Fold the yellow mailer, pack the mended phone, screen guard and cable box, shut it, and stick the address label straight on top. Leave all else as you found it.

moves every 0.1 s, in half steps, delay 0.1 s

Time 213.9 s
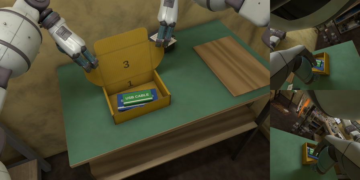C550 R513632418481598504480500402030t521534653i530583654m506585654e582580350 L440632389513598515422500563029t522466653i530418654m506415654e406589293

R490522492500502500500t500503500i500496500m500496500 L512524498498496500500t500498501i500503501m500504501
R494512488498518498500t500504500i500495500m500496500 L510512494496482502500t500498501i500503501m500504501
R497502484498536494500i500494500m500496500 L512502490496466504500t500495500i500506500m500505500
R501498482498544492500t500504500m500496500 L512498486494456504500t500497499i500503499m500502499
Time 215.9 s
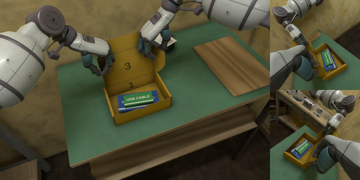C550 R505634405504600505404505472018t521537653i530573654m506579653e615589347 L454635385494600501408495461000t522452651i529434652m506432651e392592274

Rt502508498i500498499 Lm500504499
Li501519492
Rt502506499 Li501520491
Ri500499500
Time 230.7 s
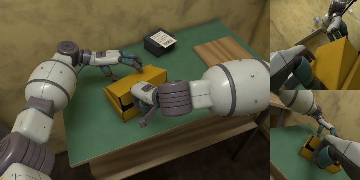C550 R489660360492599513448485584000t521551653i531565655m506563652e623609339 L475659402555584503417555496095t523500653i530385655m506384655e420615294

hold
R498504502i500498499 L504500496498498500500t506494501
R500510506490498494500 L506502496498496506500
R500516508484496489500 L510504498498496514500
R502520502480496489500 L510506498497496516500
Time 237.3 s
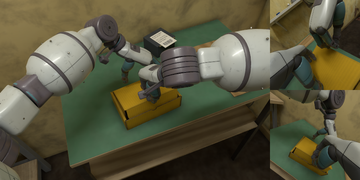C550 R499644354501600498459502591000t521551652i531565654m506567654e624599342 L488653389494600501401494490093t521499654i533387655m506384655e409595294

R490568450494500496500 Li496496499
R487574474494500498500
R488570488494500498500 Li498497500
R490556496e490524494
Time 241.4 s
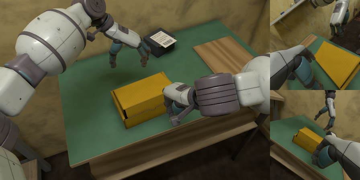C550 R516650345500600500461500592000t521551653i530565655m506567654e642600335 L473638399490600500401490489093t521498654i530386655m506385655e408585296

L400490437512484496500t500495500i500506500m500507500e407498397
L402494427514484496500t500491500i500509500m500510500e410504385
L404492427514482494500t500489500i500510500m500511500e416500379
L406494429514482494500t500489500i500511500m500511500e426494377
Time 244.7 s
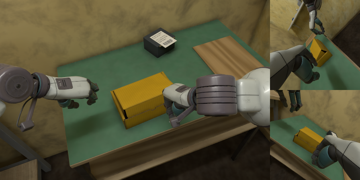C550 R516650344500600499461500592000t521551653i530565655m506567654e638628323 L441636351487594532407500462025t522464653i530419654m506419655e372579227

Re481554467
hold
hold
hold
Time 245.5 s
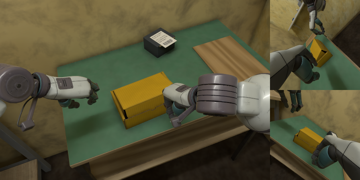C550 R517649345499600501457499590000t521550653i530567655m506569654e641633318 L443636352492595531408504462028t522466653i530418654m506418654e372580228

R545478536503462518500t500466500i500529500m500530500 L542510515495506464500t500511500i500489500m500489500
R551474544505456520500t500477499i500521498 L549510518493506458500t500511500i500489500m500489500
R552474548505452522500i499512498 L551514518493506456500t500512500i500489500m500489500
R552472550507452524500 L551516518493506456500t500509500i500492500m500492500
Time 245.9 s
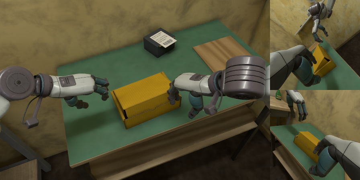C550 R526645353487599502433490574064t521515653i530598655m506601655e663622310 L453638354518595526410527465054t522479653i530404654m506404654e374587233

R550472552505452526500t501499500i499502500 L549522518493506458500e517552529
R540476549505452524500 L547526518493506462500m500498500
R528480549505452524500 L544528515495504468500
R510488548507452524500 L540536513497502476500
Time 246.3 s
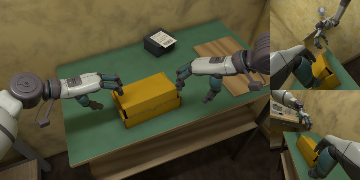C550 R534640362472596499415475546069t521513653i529602655m506602655e675612305 L465642358546587521420550467068t521486653i530398654m506398654e378598238

R498494548507452524500 L534542511498502486500
R484500546505452524500 L526540511498502492500
R475504543505450522500 L516532509
R469508541507452522500 L510522504
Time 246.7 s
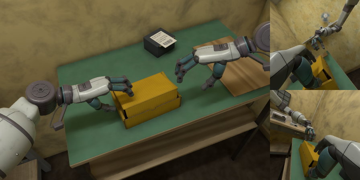C550 R533638372458590491410459513069t522513653i529602655m506602655e666619310 L472649360554582519425557467068t521486653i530398654m506398654e382606242

R467508537507454520500 Le500496502
R469514531507458518500
R469518527505462516500
R467532519504470512500e427516534
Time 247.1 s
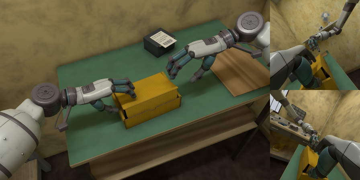C550 R526641378449584481418446482069t522513653i529602655m506602655e647627318 L472651360554582519425557467068t521486653i530398654m506398654e382606242

R468538511504478508500
R474542503
R482536495
R492520496
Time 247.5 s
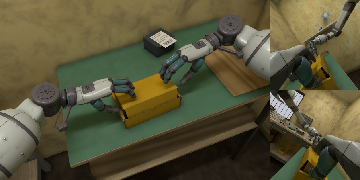C550 R520648380448582475424442471069t522513653i529602655m506602655e638630321 L472652360554582519425557467068t521486653i530398654m506398654e382606242

R498508498
hold
hold
R494500500 L510500504
R488500498 L520500507
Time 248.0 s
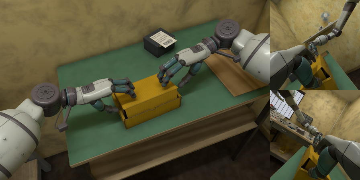C550 R519650380448582475423443471069t522513653i529602655m506602655e637631321 L472651360554582519425557467068t521486653i530398654m506398654e382606243

R484500495 L522500507
R486502496 L516500507
R488500496 L512500504
R490500496 L510500502
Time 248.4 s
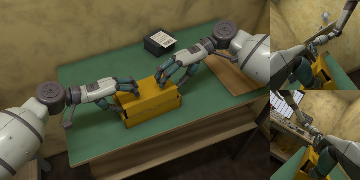C550 R516650379448582475423443471069t522513653i529602655m506602655e636631321 L476651362554582519425557467069t522487653i530398654m506398654e383607245

R494496498t500501500 L506498502
R496494500496498500500 L504496504498500498500t500497500
R496492504494498498500t500504500 L502492506494500498500t500496500
R494488508492500498500t500505500 L500488508492500496500t500495500
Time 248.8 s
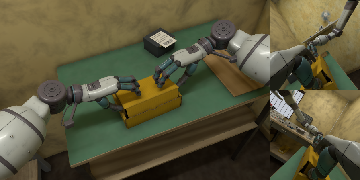C550 R516649379449582474423443471071t521510653i529602655m506602655e635631322 L477650362554582518425557466071t521490653i530398654m506398654e383606246

R492482510490500496500 L498484512492500496500t500494500
R492480510488500496500t500506500 L498482512490500496500
R492480512488500496500 L498478514488500494500t500493500
R494482512488500496500t499507500 L498482514488500494500
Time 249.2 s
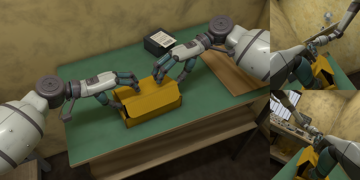C550 R515646381451581468421443475071t522511653i529602655m506602655e632628325 L476647364556582512427556462070t522489653i530398654m506398654e384605249

R494486508492500498500 L500486510492500496500t499493500
Rt499507500 Lt499493500
Lt499493500
hold
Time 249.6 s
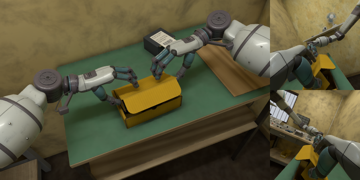C550 R514644382453581465420444478069t521513653i529602655m506602655e630627327 L476645365558581508428556459069t521488653i530398654m506398654e384605250

Lt500493500
hold
R496496502496500500500 L500496504498500498500
R494486510490500498500e485484516 L498486512492500494500t500493500e502490514
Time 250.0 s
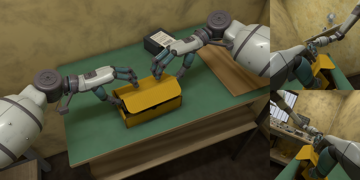C550 R514643382453581465420444478068t521514653i529602655m506602655e630627327 L476645365558581508428556459068t521487653i530398654m506398654e384605250

R489478518486498496500 L497478518486500494500e505488522
R487476522484498493500 L495474522484498493500t501493500e507490526
R487480520482500493500t501505501 L495480522484500491500e509496526
R487478522484500495500t501505501 L493478524484500491500e509496528
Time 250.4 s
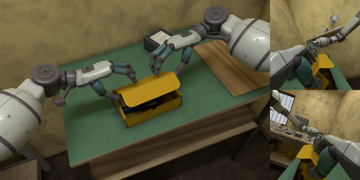C550 R513639385457579456418446483068t521514653i529602655m506602655e625622332 L474640368561579501430554453068t521486653i530398654m506398654e385602255

R493482520488500496500t501504500 L491480520486500494500
R503488518492500498500 L484486511
R510492514 L482490503498500498500t501494500
R510492514 L482490501t501495500
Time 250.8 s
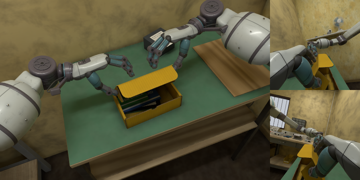C550 R513636389459576450416447487066t522516654i529602655m506602655e621619335 L472637371564577494432553449066t521484653i530398654m506398654e386602258

R511488518t500499500 L480490505t501498500
R513486526t499497500 L472488509t500503500
R523484529t499496500 L464484503t500505500
R539482525500502498500 L454480488t499505500
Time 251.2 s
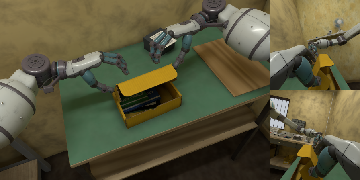C550 R515633393458576450417446487066t522516653i529602655m506602655e620617336 L467635372564576494432553449064t522482653i530398654m506398654e386601257

R558480510504508494500t500504500i500497500m500496500e554482494 L451480464506498508500t500496500i500504500m500503500e472468453
R574482487510516486500t500508500i500494500m500493500 L456480434513494520500t500491500i500507500m500507500
R583484459517526477500t500512500i500491500m500490500 L473482409523490533500t500488500i500510500m500510500
R584492437523534471500t500511500i500489500m500489500 L490492394529488541500t500489500i500511500m500511500
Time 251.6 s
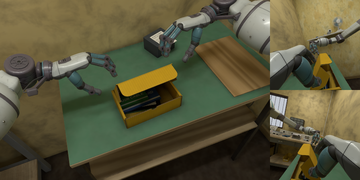C550 R528630395461581457412453492058t521520653i529598655m506597655e638614331 L457631364557582501429550451056t522479653i530403655m506402654e377592242

R573498424525538469500t500510500i501489500m500489500 L505498396532488545500t500490500i500511500m500511500
R555510418525538469500t500509500i501489500m500489500e643456425 L519504407532488547500t500491500i500511500m500511500
R533518421523536471500t500510500i500489500m500489500 L528508429529490543500t500490500i500511500m500511500e483438425
R512522432519530477500t500510500 L536506451523492535500t500490500i500511500m500511500e491456458
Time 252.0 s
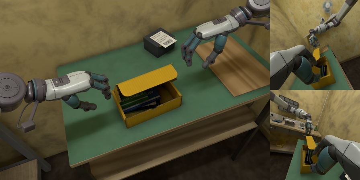C550 R542631380473595483404474510032t521532654i530585655m506584655e668605317 L458631344526593526419536454030t522467654i530417655m506416654e371578219

R498524442515524480500t500504500i500493500m500494500 L537506467521494531500t500493498i500505499m500502499e497476480
R492524446515522480500t500504500i500494500m500496500 L539508471519494529500t500501500i500501500m500501500
R492524444515522480500t500501499i500497499m500498499 L539510473519494527500t499500500i500502500m500502500
R494520444515522482500t500501500i500498500m500498500 L539506473519494525500t500494499i500504499m500503500
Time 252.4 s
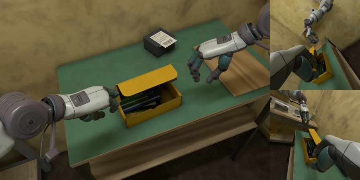C550 R543636368486599498404487526017t522539654i530576655m506576655e675601312 L465633337504591541415524454018t522461653i530423654m506422654e371575216

R496520450513520484500t500501500i500499500m500499500 L535508475517494525500t500501500i500501500m500501500
R497516464510514488500t500504499i500497499m500498499 L527504483513494518500t500499500i500500501m500502500
R497508482504508494500t500502500i500500499m500499500 L514502494t501492498i500505499m500503499
L502500502502500504500t500501500i500500501m500500501
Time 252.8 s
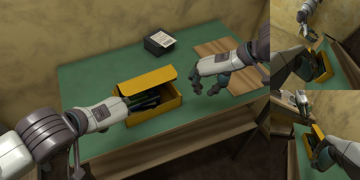C550 R542640359496600508407493537012t522541653i530573654m506574654e676602310 L471633333489586550414517452014t521459653i530425655m506425654e371578218

Lt500501501i500499500m500500501
Ri500500501m500501500 L500500500500500500500
Li500499500
hold
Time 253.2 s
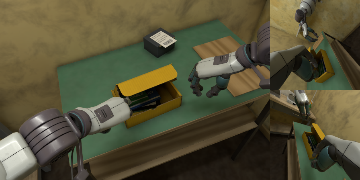C550 R542640359496600508408494538013t522541653i530575655m506574655e676602311 L470634334488585551414516452013t521459653i530426655m506425655e371578218

R496502500504498498500t500501500i500499500m500499500 L500508506502502502500t500498499i500501499m500502499
R484504497514494496500 L499524518506504510500t500498500i500502500
R472508493526488493500t500503500i500498500m500498500 L497542534507506518500t500496500i500503500m500504500
R460514489538484491500t500504499i500496499 L496558546511510524500t500498500i500501500m500501500
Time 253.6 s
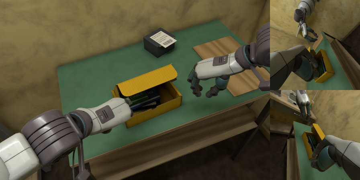C550 R540640359498599514406493535012t522542653i530574655m506574655e674603312 L471637336485584553412513454010t522457653i530427654m506427654e372581222

R452516488544482489500t500501500i500498500 L496564554513510526500t501489497i500506498m500504499
R446518486550480488500 L498564552511508522500t500498500i500502500m500502500
R444518486554478488500t500503499i500498499m500499499 L500556550509506516500t500497500i500503500m500505500e514534547
R445520484554478488500t500502500i500497500m500497500 L503548542t499500501i500502501
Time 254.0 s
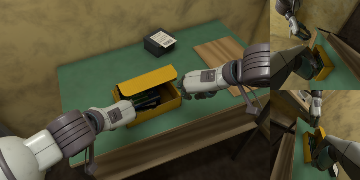C550 R530643358502589546402492519008t522544653i530571655m506573655e666611315 L469649347476576560408502461000t522451652i530431654m506430654e375590232

R444526498550480490500t500504500i500495500m500495500 L503538536502502504500t500497500i500504500m500505500
R437540526538484491500 L501530528i500504500
R436556554524490495500t500504500i500495500m500495500e443536518 L501526520t501493498i500505498m500503499
R440562572510494498500t499504500i500497500m500496500e443528520 L502524512t502480492i499513494m501507496
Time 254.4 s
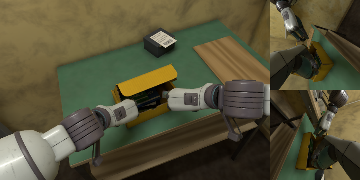C550 R518649361500570571400496505000t522548653i530567655m506568654e655621318 L470657354474574562407500462000t522450653i530434655m506435654e377594238

R445564576t500501500m500499500e447524518 L500520504t503472488i499518492m501509495
R456562569t500505498i500495498m500499499 L498514498t502480492i499513495m500505498
R464554559500500500500t501509497i500493497m500497498 Lt502489496i500508498m500501500
R472548551m500497499 Lt501497499i501503499m500499501
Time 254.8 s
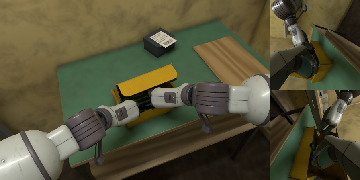C550 R507661376500568573400496503000t521550653i530564655m506565654e645625321 L470659355475574562407500462000t521446652i529434654m506439653e377595238

R479540543t500503499i500498499m500499500 Lt500502500i502499500m500497501
R485532532m500501501 Lm500498501
R491522522
R496514510
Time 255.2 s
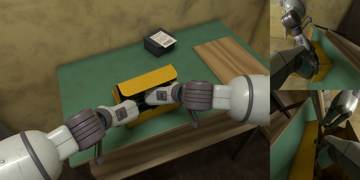C550 R503669384500568573400497503000t521550653i530564654m506564654e640628322 L470659355475574562407500462000t521450652i530434654m506436654e377595238

R500514504
Rt501503499i500499500
Lt502490496i500506498m500503498
Rt501503499 Lt503477490i499514494m500507496
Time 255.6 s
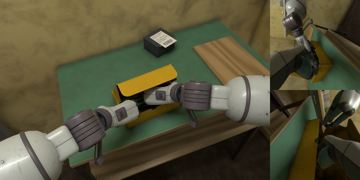C550 R502669384499568573400496503000t521549653i530563654m506564654e640628322 L470659355475574562407500462000t521449652i530434654m506436654e377595238

Lt503479492i499513495
Rt501503499 Lt502489496i500508497m501503499
Re496524486 Lt501497499i501503499m501500500
R500512504e493542472 Lt501504501i501499501m500498501
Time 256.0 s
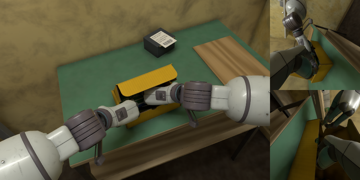C550 R503669384499568573400496502000t521549653i530563654m506564654e640630321 L470659355475574562407500462000t520446651i530434654m506437653e377595238

Rt500503499i501501500e489550466
Re487548464 Lt500502500i501498501
Rt500503499e487550464
Re489538472 L498512500t501497499i501500500m500501500
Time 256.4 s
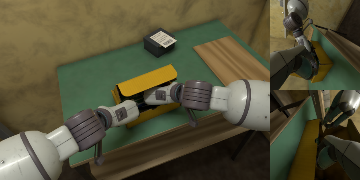C550 R502669384499568573400496503000t520549653i530563654m506564654e637639314 L470658355475574562407500462000t520450652i530434654m506436654e377595238

Lt502484494i500509496m501505498
Rt501502499 Lt504473487i499516492m501509495
Lt504475488
Lt502484493i499511495m500505497
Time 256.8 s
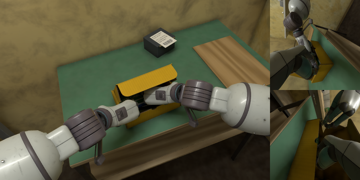C550 R503669384499568573400496503000t520549652i530563654m506564654e636641313 L470658355475574563407500462000t520445650i531435653m506438653e377595238

Lt501492497i499506498m500503499
Lt500499499i499501500m500500501
R502508502 Lt500506501i500497501m500498501
R502506502 Lt500505501
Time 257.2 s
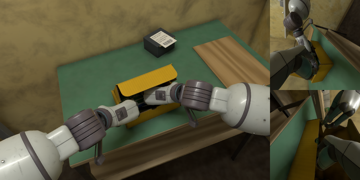C550 R503669384499568573400496503000t520549652i530563654m506564654e636641313 L470659355475574563407500462000t520447650i531434654m506437654e377595238

R506506504498500500500 Li501497501
R512506506 Lt501500500i501498501
R516506509 Lt502486495i500507498m501505498
R520506513t501504499i500498499 Lt504473489i499516493m501509495
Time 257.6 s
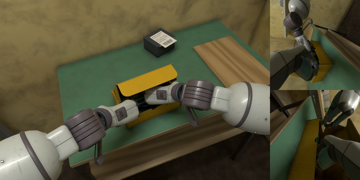C550 R504669385499568573400496502000t521549652i531565654m506564654e638641312 L470658355475574562407500462000t520448650i531434654m506436654e377595238

R522506513t501508498i499495498m500498499 Lt504471487i499519491m501510495
R520506511t501507498 Lt503481492i499514494m500506497
R516506509t500501500i500499500m500501500 Lt501491496i497508497m500504498
R512502506m500501500 Lt500502501i495497502m500501500
